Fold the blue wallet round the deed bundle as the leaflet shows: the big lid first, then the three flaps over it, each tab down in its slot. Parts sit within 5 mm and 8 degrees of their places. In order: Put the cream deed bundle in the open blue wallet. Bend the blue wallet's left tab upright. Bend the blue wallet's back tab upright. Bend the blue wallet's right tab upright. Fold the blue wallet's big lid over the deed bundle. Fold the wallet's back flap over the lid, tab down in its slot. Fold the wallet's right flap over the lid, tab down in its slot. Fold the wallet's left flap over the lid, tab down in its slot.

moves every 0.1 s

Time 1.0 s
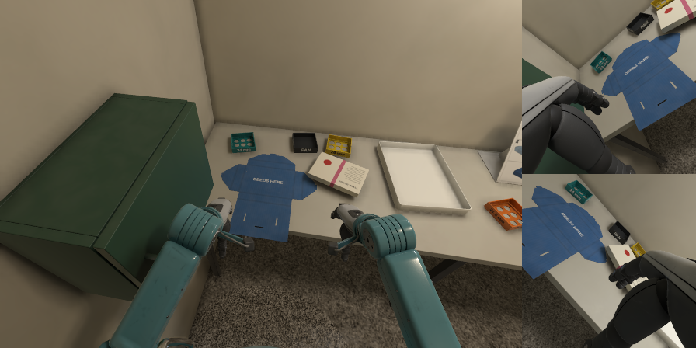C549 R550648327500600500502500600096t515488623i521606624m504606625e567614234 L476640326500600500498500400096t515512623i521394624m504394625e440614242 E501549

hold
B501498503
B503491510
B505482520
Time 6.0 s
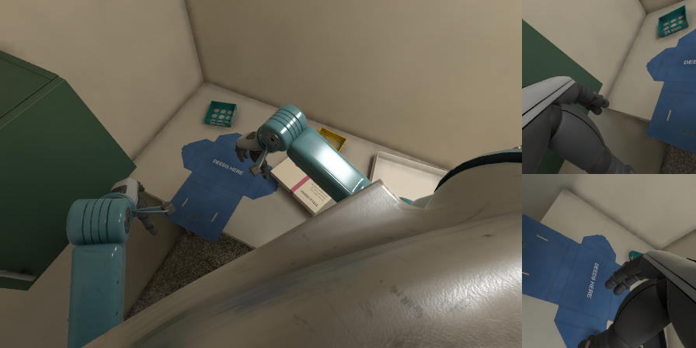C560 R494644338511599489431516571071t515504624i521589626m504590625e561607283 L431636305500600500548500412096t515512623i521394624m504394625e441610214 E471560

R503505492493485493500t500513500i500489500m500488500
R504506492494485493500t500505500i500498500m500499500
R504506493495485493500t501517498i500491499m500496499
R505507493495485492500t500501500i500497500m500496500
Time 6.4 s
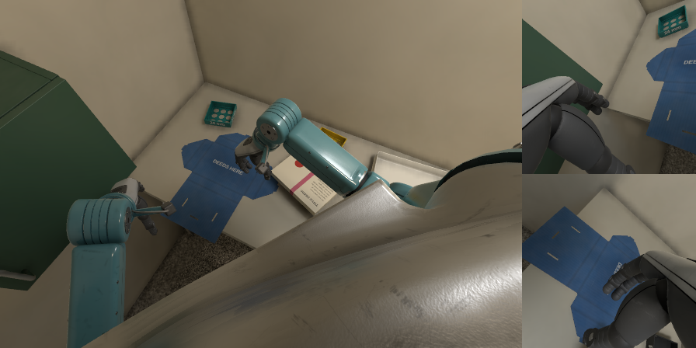C560 R496646335525596484420530551050t515516624i521580625m504582625e561605289 L431636305500600500548500412096t515512623i521394624m504394625e441610214 E471560

R506508494495485492500t500506499i500494499
R506509493496485492500t499496500i500501500
R507509494497485491500t500497500
R508509495497485491500
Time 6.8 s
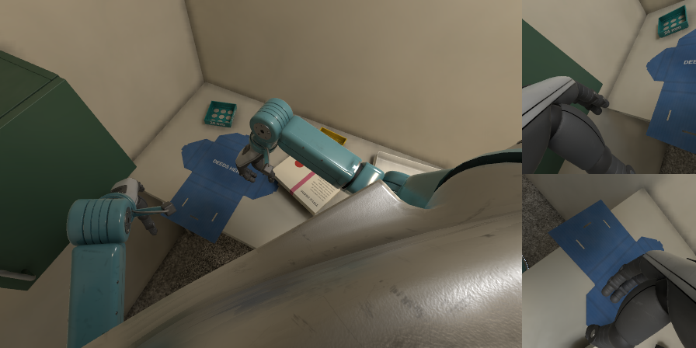C560 R500649332540590486415543530044t515518624i521576625m504577625e560603294 L431636305500600500548500412096t515512623i521394624m504394625e441610214 E471560

R508509496497485491500
R508510497498485491500
R509511497499485491500
R509511497499485491500
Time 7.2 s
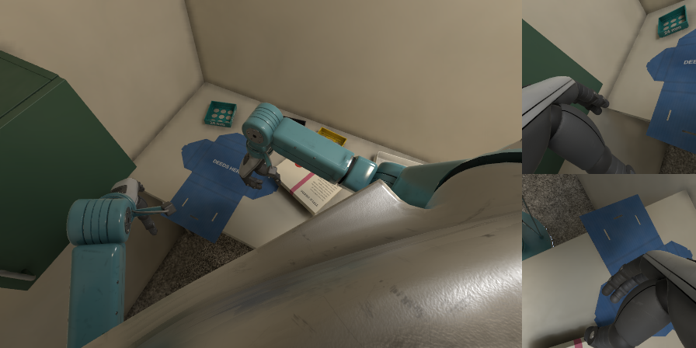C560 R504654331555583494417555509046t515516624i521577625m504577625e559602298 L431636305500600500548500412096t515512623i521394624m504394625e441610214 E471560

R509512498499485491500
R509513499500485491500
R509513499501485491500
R509513500501485491500
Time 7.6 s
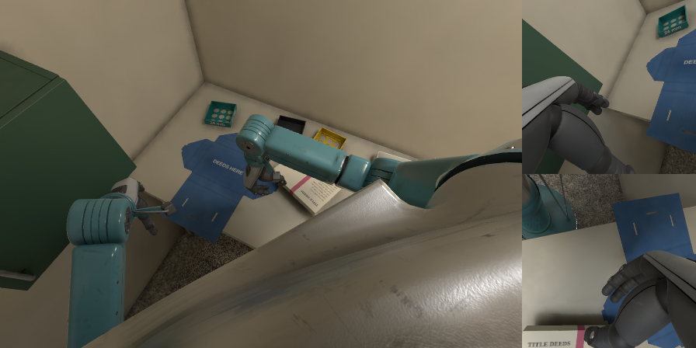C560 R509659331566575508426566491046t515516624i521577625m504577625e557601300 L431636305500600500548500412096t515512623i521394624m504394625e441610214 E471560

R509514501502485491500
R509515502503485491500
R509515502503484492500
R508516503503484492500
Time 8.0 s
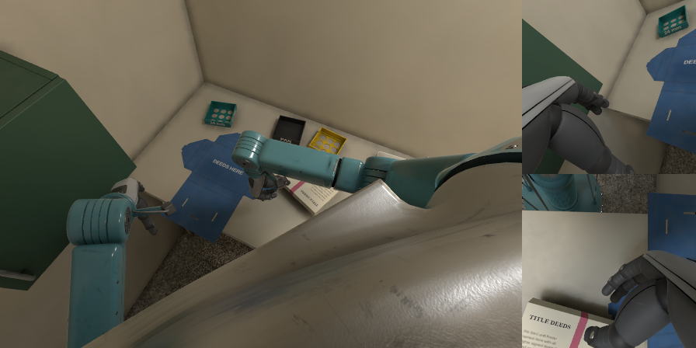C560 R513665332571565527439576477046t515516624i521577625m504577625e556600301 L431636305500600500548500412096t515512623i521394624m504394625e441610214 E471560

R509517504504485492500
R509518504504485492500e496503494
R508521504505485492500
R508523504505485493500
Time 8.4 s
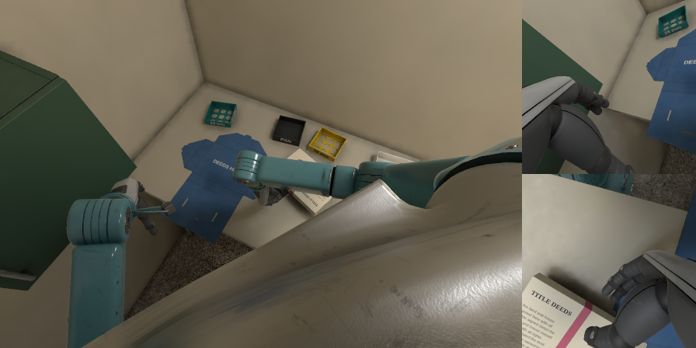C560 R516673335570554547455584470046t515516624i521577625m504577625e554601299 L431636305500600500548500412096t515512623i521394624m504394625e441610214 E471560

R510525505504488495500
R511528505503492496500
R510527504502496498500
R508523503
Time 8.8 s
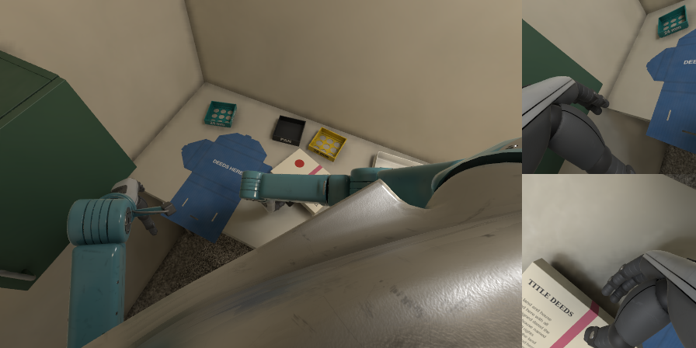C560 R521684337567546558465589469046t515516624i521577625m504577625e551602298 L431636305500600500548500412096t515512623i521394624m504394625e441610214 E471560

R504513502
R501504501
hold
hold
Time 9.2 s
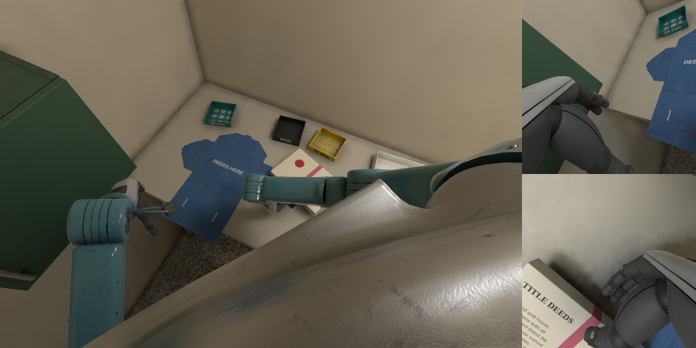C560 R522687338567547558465588469046t515516624i521577625m504577625e550603297 L431636305500600500548500412096t515512623i521394624m504394625e441610214 E471560

R506502505t500501500
R511505510t500505500i500497500m500498500
R514504512t500500501i500501500m500499500
R513502512t500500501i500500501
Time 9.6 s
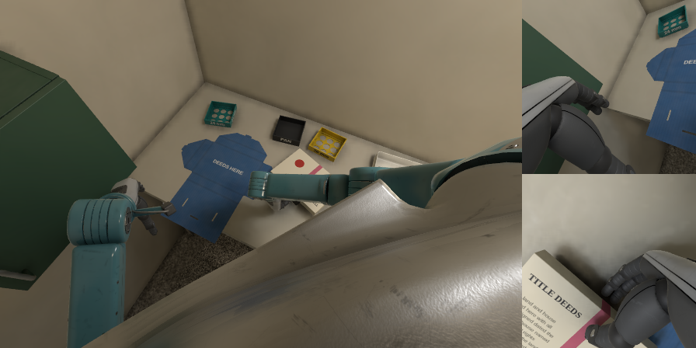C560 R526689341567547558465588469042t515519624i521576625m504576625e551602298 L431636305500600500548500412096t515512623i521394624m504394625e441610214 E471560

R512501511t500499500i500501500m500501500
R511500509
R508500506
R505501504m500502500
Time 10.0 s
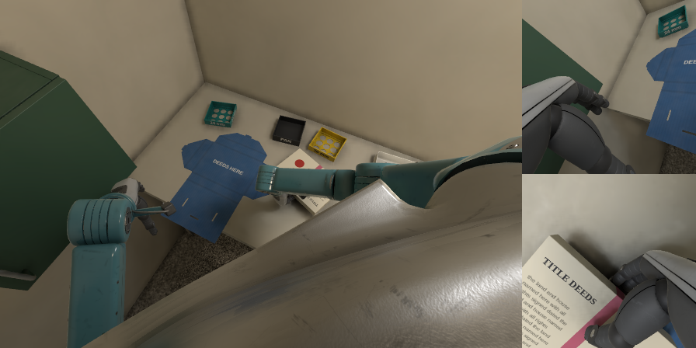C560 R530689345566547558465588469043t515518624i521576625m504576625e553601300 L431636305500600500548500412096t515512623i521394624m504394625e441610214 E471560

R503501503
hold
hold
Rt500502500i500498500m500499500
Rt500505500i500495500m500496500
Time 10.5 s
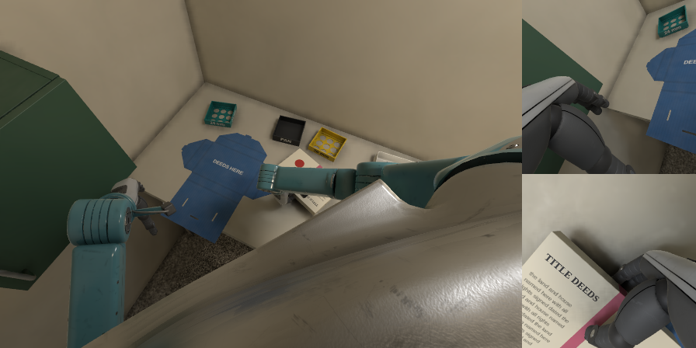C560 R531689346566547558464588469043t515518624i521576625m504575625e554601300 L431636305500600500548500412096t515512623i521394624m504394625e441610214 E471560

hold
Rt500504500i500496500m500496500
Rt500504500i500501500m500496500
Rm500496500
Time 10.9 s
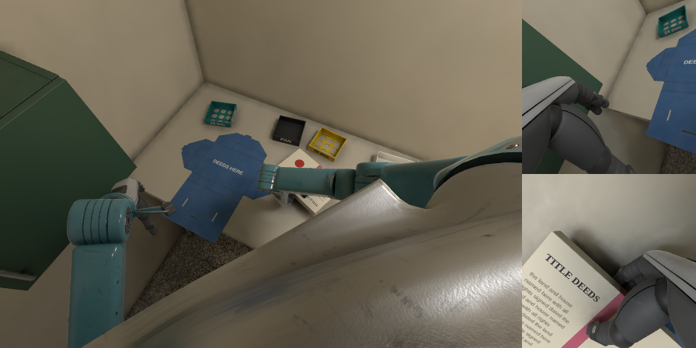C560 R531689346567547558465588469033t516523624i521572625m504570625e554601300 L431636305500600500548500412096t515512623i521394624m504394625e441610214 E471560

R500499500t500504500m500496500
Rt500504500m500501500
Rt500504500
Rt499504500
Rt499504500
Rt500499500
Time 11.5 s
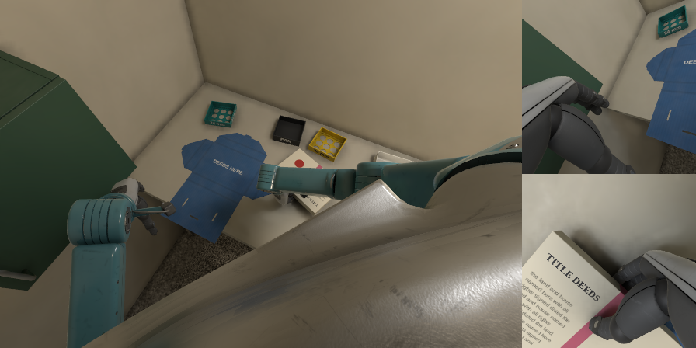C560 R531689346567547558465588469028t515529625i521574625m504571625e554601300 L431636305500600500548500412096t515512623i521394624m504394625e441610214 E471560

Rt501512496i500491498m500495498
Rt503526490i499482496m500490497
R499501499t504535484i499476493m500487496
R496502496500500500500i499480494
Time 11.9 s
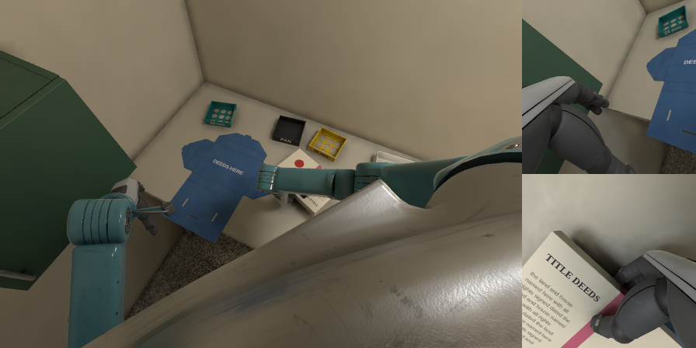C560 R531689346567546558465589470022t515531624i521568624m504568625e553601300 L431636305500600500548500412096t515512623i521394624m504394625e441610214 E471560

R493502494501500499500t504535484m500488496
R493490494502500498500
R495475496503500497500t505535483
R498462499505500495500
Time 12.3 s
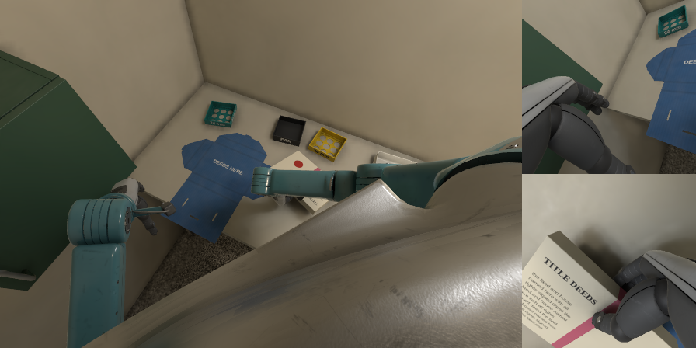C560 R529682344569540560470592474018t515535623i520568624m504568625e554601300 L431636305500600500548500412096t515512623i521394624m504394625e441610214 E471560

R500457499505501494500t504530485i500481494m501487495
R505459499503505496500
R510463500502511498500
R514470499501515499500
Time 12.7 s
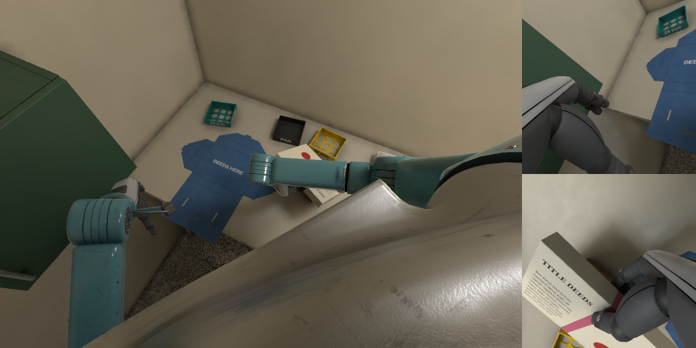C560 R532665343576536554471593480018t517535623i521568624m504568624e561599302 L431636305500600500548500412096t515512623i521394624m504394625e441610214 E471560

R517475498501518499500
R516479497500519499500
R515480496500519499500
R513481495500519499500
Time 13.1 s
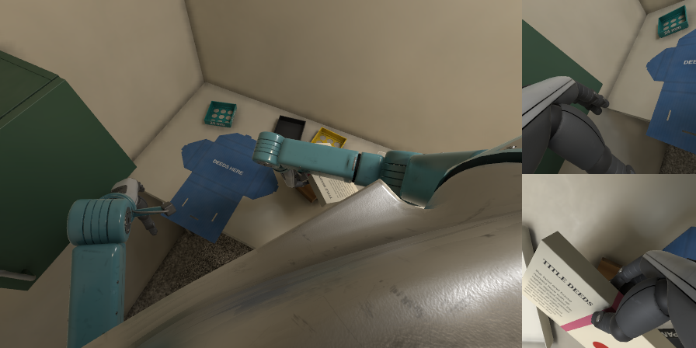C560 R539656341588536531466593488018t517535623i521568624m504568624e565598303 L431636305500600500548500412096t515512623i521394624m504394625e441610214 E471560

R512481495501519499500
R510481495501519499500
R509481495500519499500
R507482496500518499500t501530485e505491512
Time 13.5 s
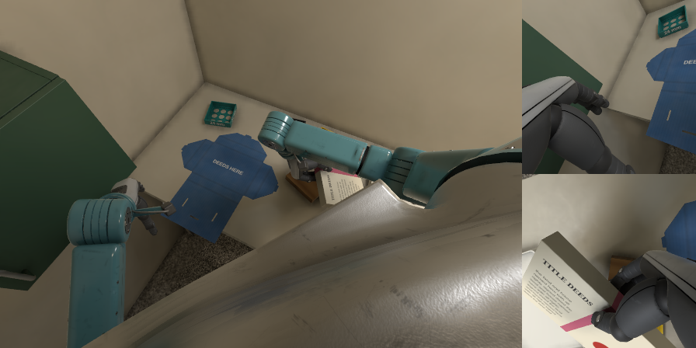C560 R544648337593536504464593498018t517535623i521568624m504568624e567597303 L431636305500600500548500412096t515512623i521394624m504394625e441610214 E471560

R505482496500518499500e510480524
R504482495500519499500e511475527
R504482495500519499500e510476523
R502482495500519499500e508479519
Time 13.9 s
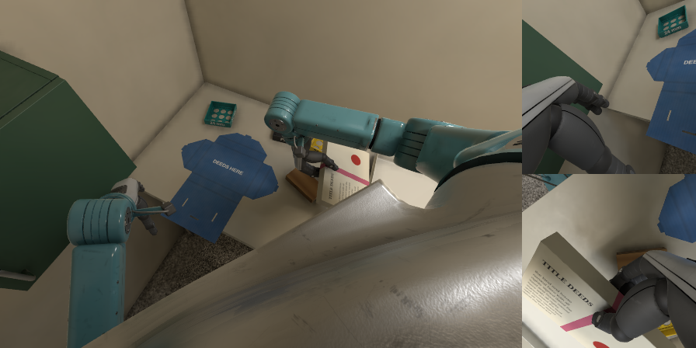C560 R546641334591536479465593508018t516535623i521568624m504568625e572588313 L431636305500600500548500412096t515512623i521394624m504394625e441610214 E471560

R500483496500519499500e506482516
R498483497500519499500e505484513
R497483497500519500500e505485510
R496484497499519500500e504487509
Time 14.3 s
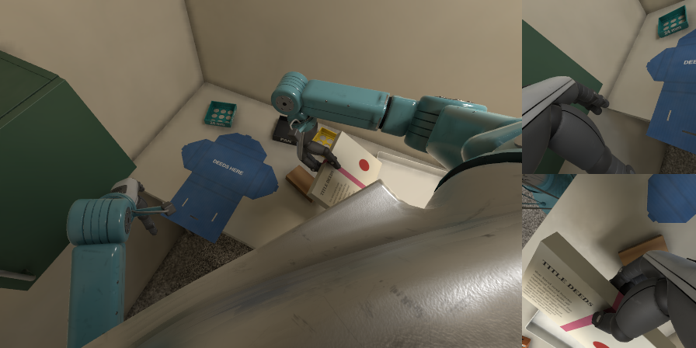C560 R544634332581537454468593518018t516535623i521568624m504568624e575581318 L431636305500600500548500412096t515512623i521394624m504394625e441610214 E471560

R494484498499519500500e503488508
R493484500500519499500e502490507
R492483501500519499500e502488507
R491484502500518499500e502486509
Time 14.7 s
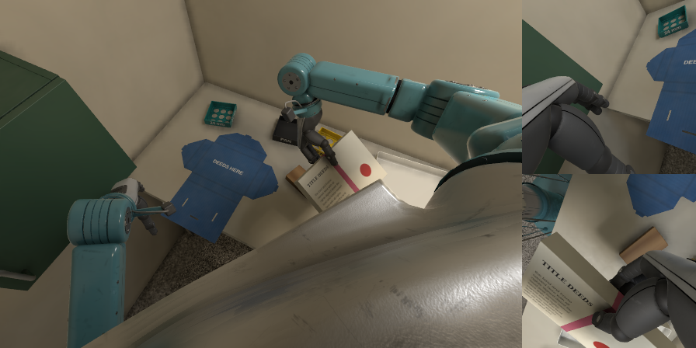C560 R541627331565537433474593526018t516535623i521568624m504568624e576576321 L431636305500600500548500412096t515512623i521394624m504394625e441610214 E471560

R490484502499518500500e503484509
R489485503499519500500e503483509
R489484505500519499500e502482509 L501499500
R488485507500519499500e502483508 L507497500500503500500e493500501
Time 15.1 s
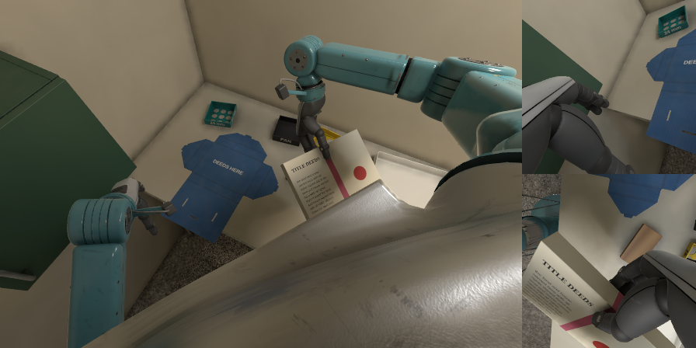C560 R535621332544537418483593533018t516535623i521568624m504568625e578568325 L431636305500600500548500412096t515512623i521394624m504394625e441610214 E471560

R487485507500519500500e501484508 L514493501500505500500e487499502
R487485508499518500500e500489505 L520490501500506500500e486498504
R486485510499518500500e499494503 L524488501500506500500e488498507
R486486512499519500500e499496503 L529487502500506499500e487497511
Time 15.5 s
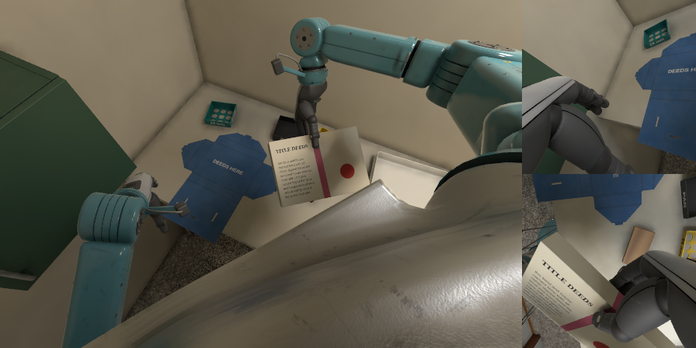C560 R528615336519537409492593536018t516535623i521568624m504568624e578563328 L441631306499600500540500408096t515512623i521394624m504394625e436609216 E471560

R486486513500519500500t501529486m501486495 L532485502500507499500e486496515
R486486514500518500500 L533484502500507500500e487494518
R486486515499518499500 L533485501500506500500e490494520
R486487517499519500500 L533485501500506500500e500495519
